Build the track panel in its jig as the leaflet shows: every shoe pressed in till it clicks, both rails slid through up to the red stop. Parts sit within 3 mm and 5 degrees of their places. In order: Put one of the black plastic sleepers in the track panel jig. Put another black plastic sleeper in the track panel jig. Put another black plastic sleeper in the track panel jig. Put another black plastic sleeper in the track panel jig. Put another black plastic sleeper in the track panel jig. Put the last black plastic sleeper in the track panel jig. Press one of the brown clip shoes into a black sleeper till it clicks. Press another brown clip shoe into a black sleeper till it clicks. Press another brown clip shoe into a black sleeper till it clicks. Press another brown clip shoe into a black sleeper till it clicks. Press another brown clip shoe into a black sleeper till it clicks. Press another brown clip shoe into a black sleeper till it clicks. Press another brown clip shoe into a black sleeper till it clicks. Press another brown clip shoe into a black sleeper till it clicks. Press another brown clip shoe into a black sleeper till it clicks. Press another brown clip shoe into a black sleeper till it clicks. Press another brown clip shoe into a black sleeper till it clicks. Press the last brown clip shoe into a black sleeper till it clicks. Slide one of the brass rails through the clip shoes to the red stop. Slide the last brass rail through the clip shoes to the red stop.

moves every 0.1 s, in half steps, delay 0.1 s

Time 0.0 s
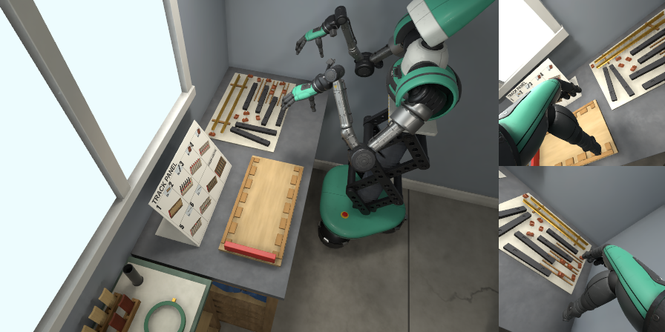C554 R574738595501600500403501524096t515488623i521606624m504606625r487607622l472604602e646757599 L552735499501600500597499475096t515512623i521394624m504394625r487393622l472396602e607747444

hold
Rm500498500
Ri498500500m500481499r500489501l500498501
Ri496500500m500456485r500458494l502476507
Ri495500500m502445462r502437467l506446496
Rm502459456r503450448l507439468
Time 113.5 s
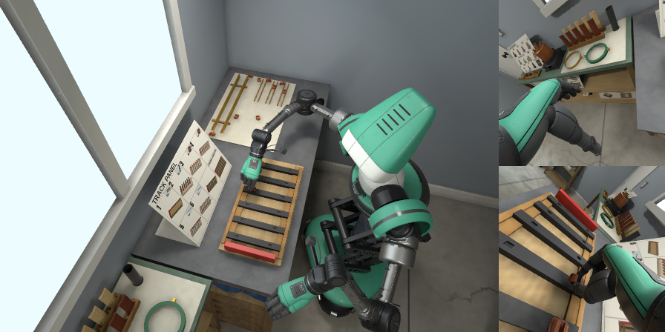C554 R504799444488599489471486405003t515534624i516559625m507544566r490542559l479541553e566763538 L528758318500600500595500530096t515512623i521394624m504394625r487393622l472396602e601775308

R502510501501502503500
R505504503
R507502505501500498500
R502504501507500490500
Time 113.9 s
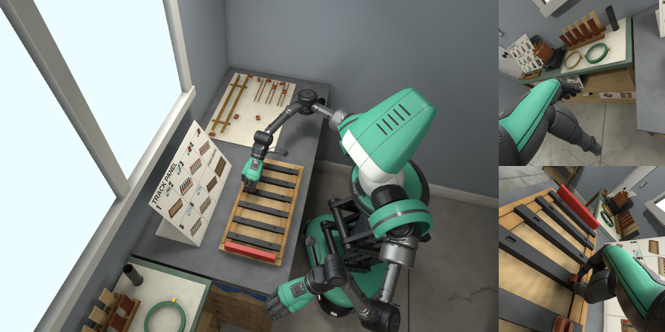C554 R505801445486598490471486405003t515534624i516559625m507544566r490542559l479541553e567764539 L528758318500600500595500530096t515512623i521394624m504394625r487393622l472396602e601775308

R495506497512500482500
R493508495513500485500i501494498
R495508497510500492500
R497510498t501505499i501494498
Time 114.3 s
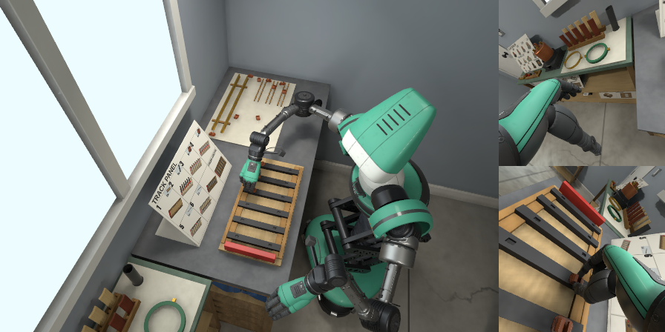C554 R504801444495600496470495405003t515534624i516559625m507544566r490542559l479541553e563764535 L528758318500600500595500530096t515512623i521394624m504394625r487393622l472396602e601775308

R497514501t501507498i501493498m500500499r500500499l500500499
R499516502t501508498i501492498m500500498
R499516502t501509497r500501498l500501498
Rt501510497i502490497m500501498
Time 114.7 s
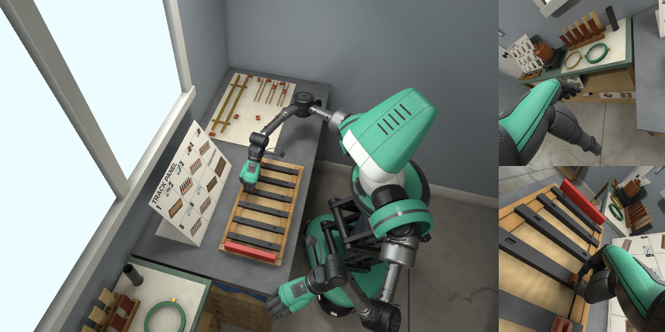C554 R504802444495600497470496405003t515534624i516558625m507544565r490542558l478541553e562764534 L529758318500600500595500530096t515512623i521394624m504394625r487393622l472396602e601775309

Rr500501498
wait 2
R499510502t500505499i500495499
R499504502t499500500i499500500r500500501
R499502502t500499500i500501500
R499500502t500498500i500502500
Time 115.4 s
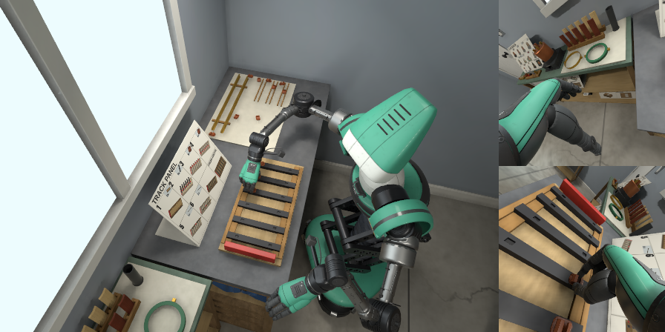C554 R504802444496600498470496405004t515533624i516558625m507545563r490543556l478542551e562764534 L529758318500600500595500530096t515512623i521394624m504394625r487393622l472396602e601775308

R501498503t500498500i500503500
R501496503t500497500i500503500
R500488500t500493500i500509500m500498503r500499502l500498502
R502476501t500495500i499508500m500499504r500498506l501497503
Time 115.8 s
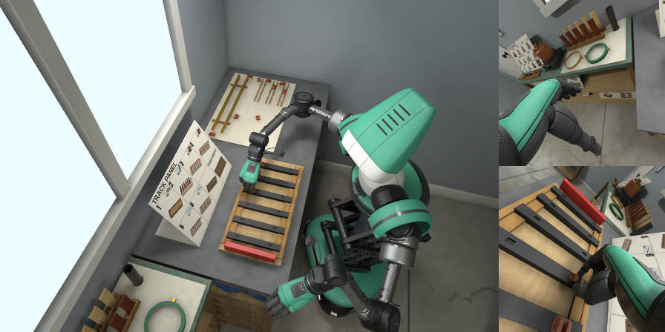C554 R504801445496600498470497405008t515531624i516561625m507545563r490543557l478542551e562764534 L528758318500600500595500530096t515512623i521394624m504394625r487393622l472396602e601775308

R503462507i499505500m499499507l501498505e502482504
R506452519500502500500t500499500m499500506r500500504e509476511
R513450548500510500500m500500506r500500502l500500503
R524460582500518500500m500499503r500500502
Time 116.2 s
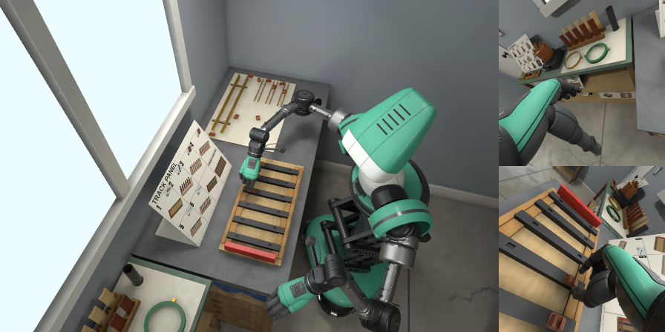C554 R504795446495600498470496405015t515526624i515569625m506544570r490541563l479539556e563761535 L528758318500600500595500530096t515512623i521394624m504394625r487393622l472396602e601775309

R530476615501528498500m500500502l500500502
R537492634501532498500m500500501r500499502
R539500642501536498500l500500502
R539500642502536497500
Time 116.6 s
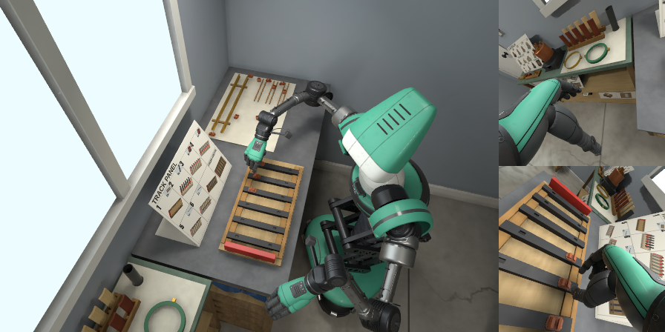C554 R510789467495600499454497411015t515526624i515569625m506543573r490541565l479539558e580757548 L528758318500600500595500530096t515512623i521394624m504394625r487393622l472396602e601775309

R540500641502536497500
R540502641502536497500e628470522
R539502642501536498500e624476510
R539500642501536498500
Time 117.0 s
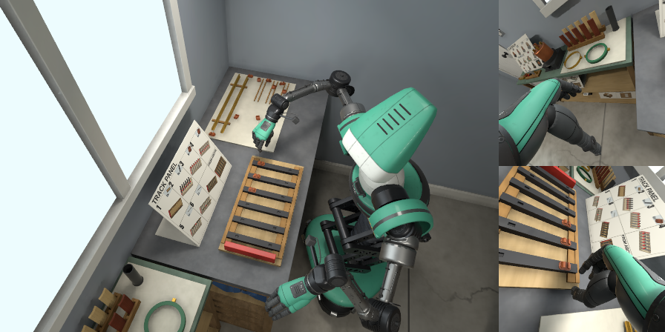C554 R518789495496600501433498426015t515526624i515569625m506543574r490540566l478539560e607750556 L528758318500600501595500530096t515512623i521394624m504394625r487393622l472396602e601775308

R537498644502536497500
R539500642502536497500
R537500641502536497500
R537500641502536497500e562496484
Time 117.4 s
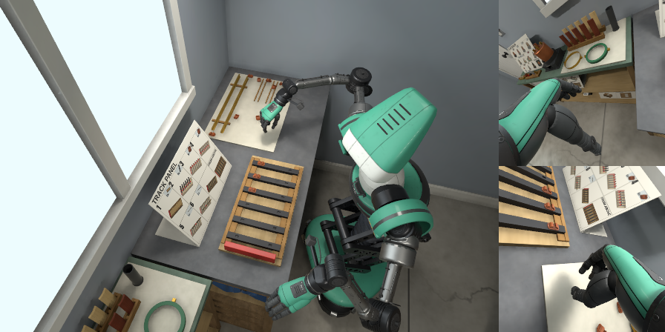C554 R526789524498600502416499445015t515526624i515569625m506543574r490540566l478539560e628746554 L529758318500600500595500530096t515512623i521394624m504394625r487393622l472396602e601775309

R539500642502536497500
R539500642499536497500
R539500642499536497500
R537500641501536498500
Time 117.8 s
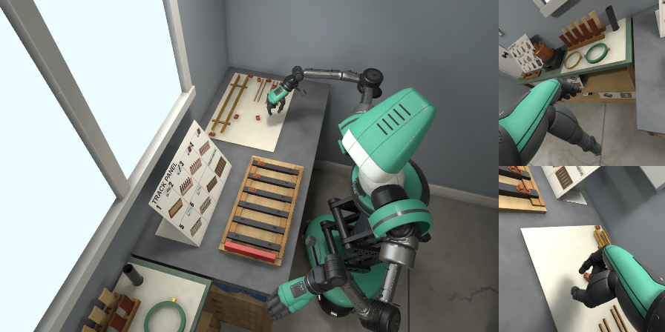C554 R534789552500600503405501468015t515526624i515569625m506543574r490540566l478539560e639745551 L528758318500600500595500530096t515512623i521394624m504394625r487393622l472396602e601775308

R537500641501536498500
R537500641501536498500
R539500642502536497500
R536502638502536497500
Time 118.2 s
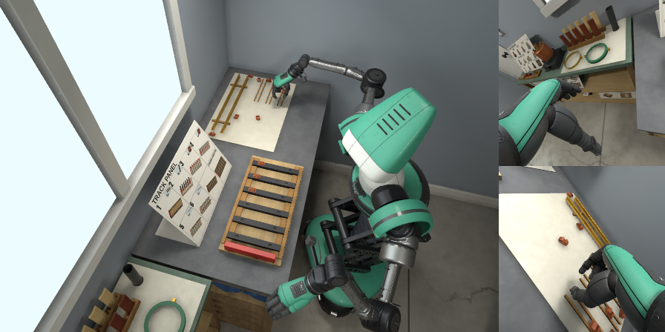C554 R542789581502600502400502492015t515526624i515569625m506543574r490540566l478539560e641744550 L528758318500600500595500530096t515512623i521394624m504394625r487393622l472396602e601775308

R532510621501530498500
R525520599501524498500
R515526566
R507528536503506499500
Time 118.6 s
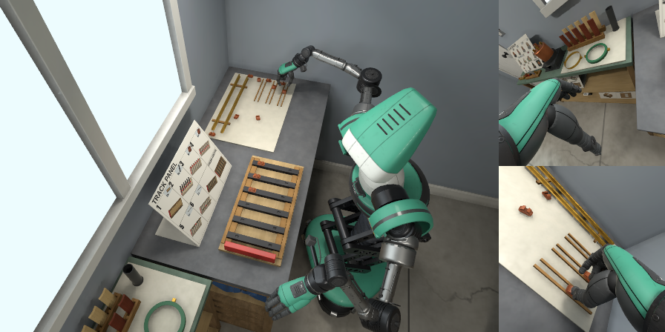C554 R549791606503600501401503514015t515526624i515569625m506543574r490540566l478539560e636745552 L528758318500600500595500530096t515512623i521394624m504394625r487393622l472396602e601775308

R501518513
hold
hold
hold
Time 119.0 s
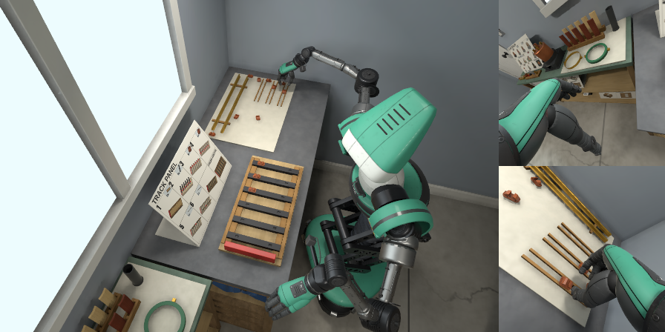C554 R550795611504600502401503517015t515526624i515569625m506543574r490540566l478539560e634746553 L528758318500600500595500530096t515512623i521394624m504394625r487393622l472396602e601775308

R500500500
R500508500
R500522500
R500534500501500503500
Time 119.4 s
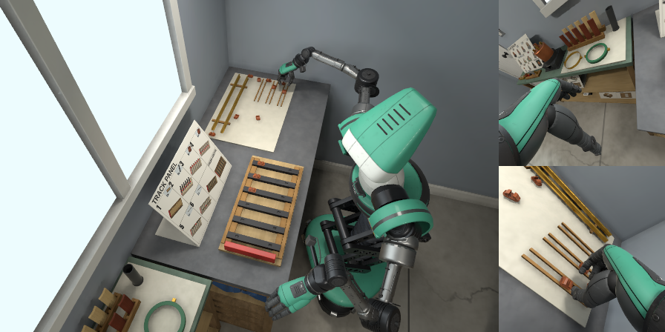C554 R550796611504600502401503516015t515526624i515569625m506543574r490540566l478539560e634746553 L528758318500600500595500530096t515512623i521394624m504394625r487393622l472396602e601775308

R498538499
R501536498501500503500
R501530498
R502524501
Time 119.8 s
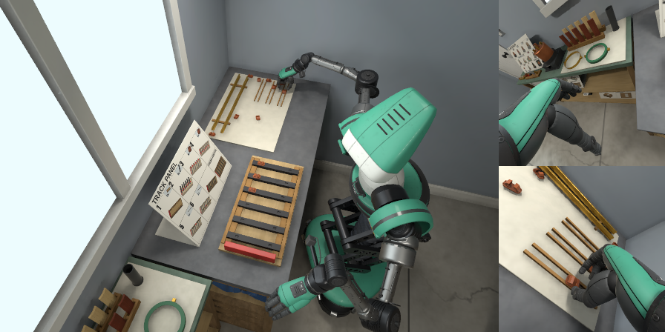C554 R550804610502600502401502516015t515526624i515569625m506543574r490540566l478539560e635748553 L528758318500600500595500530096t515512623i521394624m504394625r487393622l472396602e601775308

R500516500
R500510500
R500502500
hold
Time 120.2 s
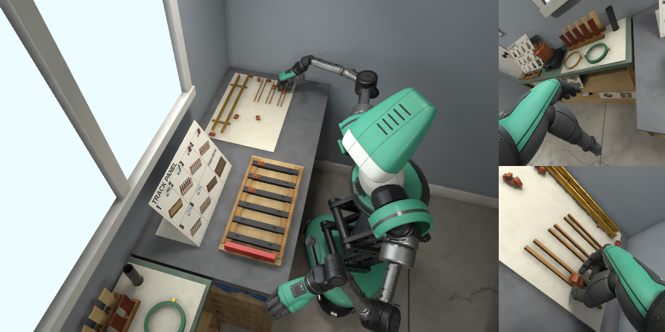C554 R550807611502600502401502516015t515526624i515569625m506543574r490540566l478539560e635749553 L528758318500600500595500530096t515512623i521394624m504394625r487393622l472396602e601775308

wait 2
Rt500501500i500497500
Rt500504500i500495500
Ri500495500
Ri500495500
Rt500503500i501495500
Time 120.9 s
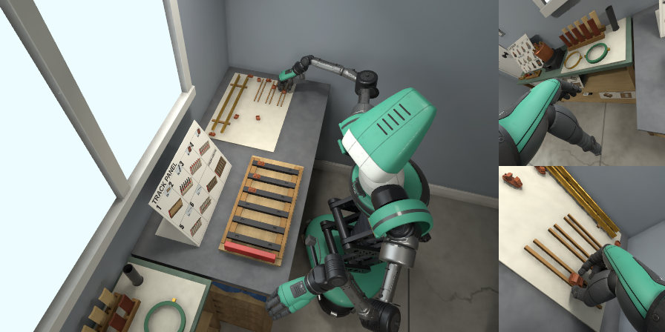C554 R550807611502600502401502516010t515529624i515565626m507543574r490540566l478539560e635749553 L528758318500600500595500530096t515512623i521394624m504394625r487393622l472396602e601775308

Ri501495500
Rt500500501i500499500
Rt500502499i500495498
Rt500506498i500493497m500500498r500500498l501501498
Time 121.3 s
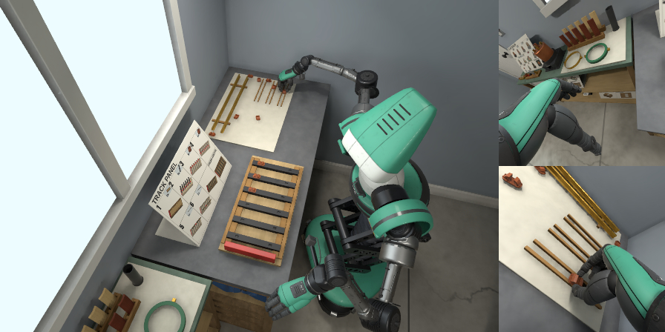C554 R550806611502600502401502516008t515530624i516561626m506543574r490540566l478539560e635749553 L528758318500600500595500530096t515512623i521394624m504394625r487393622l472396602e601775308

R500498500i501493498m500500497r500500497
R500494500t500507499m500500497l501500497
R502488501i501493499m500500497r500500497l500500498
R502482501t501507498i501493498m500500497r500500497l500500498
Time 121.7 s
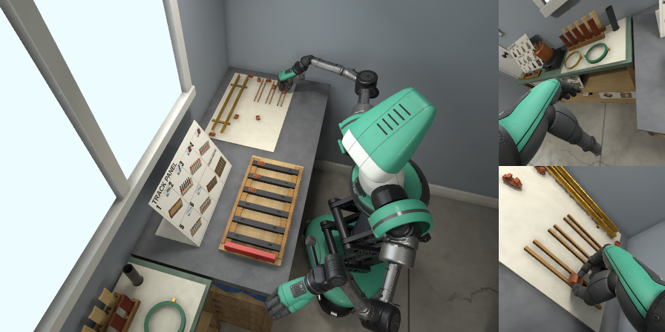C554 R550806611502600502401502516004t515532624i516559625m507543571r490540563l479540557e635748553 L528758318500600500595500530096t515512623i521394624m504394625r487393622l472396602e601775308

R500478500t501505499i501495499m500500497r500500497l500500498
R500480500i501496499m500500497r500501498l500501498
R500486500
Ri500496499
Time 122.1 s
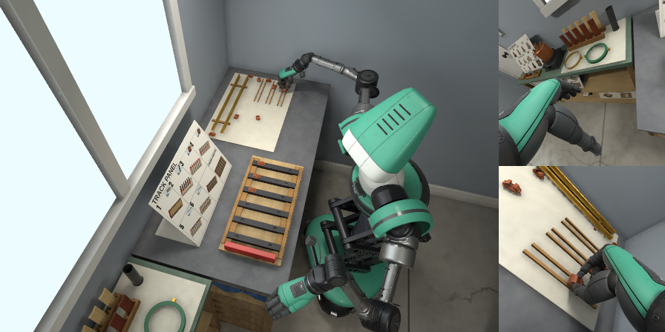C554 R550802611502600502401502516004t515532624i516558625m507544568r491540560l479540555e635748553 L528758318500600500595500530096t515512623i521394624m504394625r487393622l472396602e601775308

hold
hold
R499478494
R496454485502498501500
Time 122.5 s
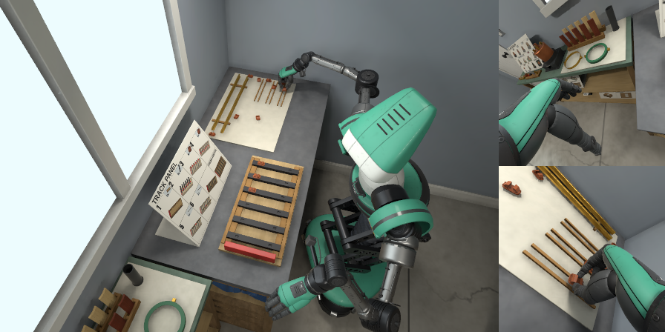C554 R550802611502600502401502516004t515532624i516559626m507544567r491541560l479541554e635747553 L528758318500600500595500530096t515512623i521394624m504394625r487393622l472396602e601775308

R491438460502494501500
R485440434500488500500
R475460401499480502500e527494489
R467484378501472503500i501494498e526502491
